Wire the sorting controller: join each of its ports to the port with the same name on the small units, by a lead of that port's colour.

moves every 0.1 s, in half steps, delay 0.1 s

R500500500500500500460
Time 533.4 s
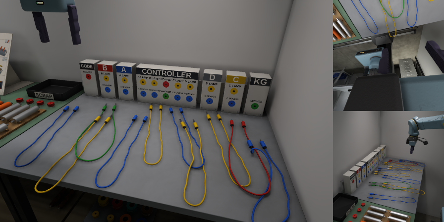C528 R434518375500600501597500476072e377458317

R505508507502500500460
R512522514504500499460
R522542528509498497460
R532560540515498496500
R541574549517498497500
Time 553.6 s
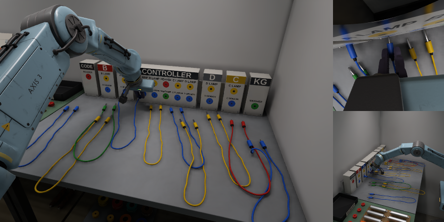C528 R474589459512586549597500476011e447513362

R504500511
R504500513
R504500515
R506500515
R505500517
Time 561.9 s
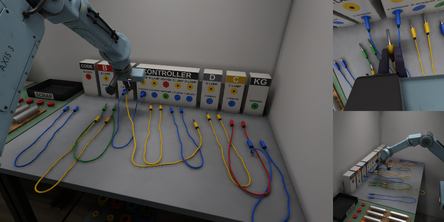C528 R463574447508586550598501483011e441494351

R459502544500510500500
R477502541
R486502536
R495500521502500500500
hold
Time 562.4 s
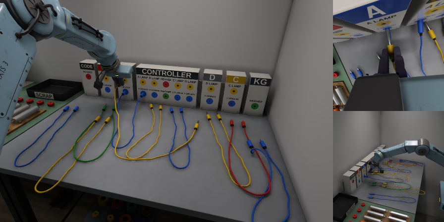C528 R452575459512587549597501476011e432506358

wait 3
R500500500
R500500502
R499502504498500500500
R501502508
R502500511
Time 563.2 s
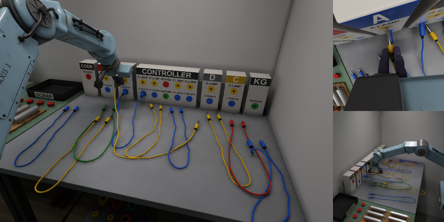C528 R452575460512586549597501475011e432507358

R504498511
R505500509
R503502507
hold
R502500500
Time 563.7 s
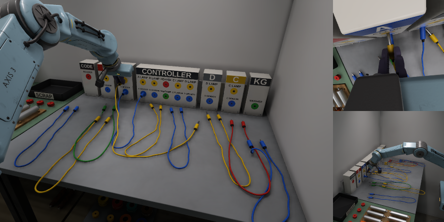C528 R453575462512587549597501476011e433510360

hold
R502500500
R503500505
R504500511
R504500513
R504500513
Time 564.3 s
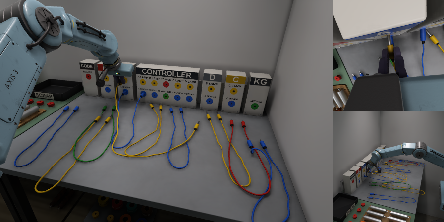C528 R453575464511587548597501476011e434511361

R506500515
R506500515
R506500515
R505500517
R507500519
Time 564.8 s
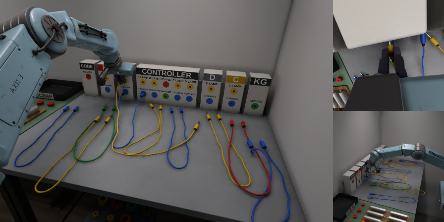C528 R453575466511587547597501475011e435515363

R508502524
R507502521
R507502521
R507500519
R506500523
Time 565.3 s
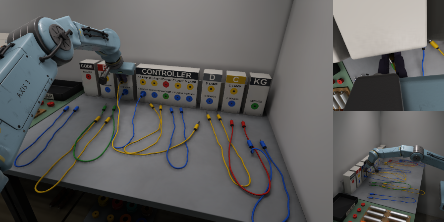C528 R454575468511588547597501475011e437519365

R502502502500500500500
R500502498502500498500
hold
hold
hold
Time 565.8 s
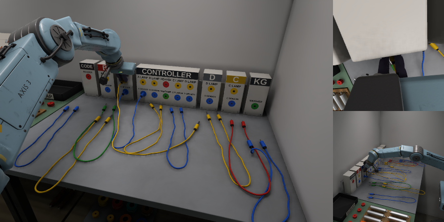C528 R454575469512587548597501475011e437520365

hold
R500500498500500500510
R500500498502500500500
hold
hold
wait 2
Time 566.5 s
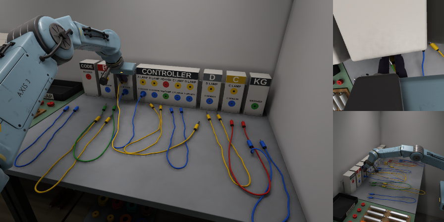C528 R454575469511587549597501476011e437519364

hold
hold
hold
R501490492
R499474484
R511470467500502500500
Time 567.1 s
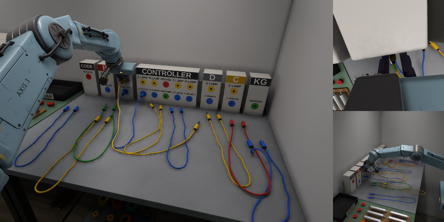C528 R454575468511587549597501476021e437518364

R532478454
R554496444500504500500
R573508435
R580516430500504500500
R584518430500506500500
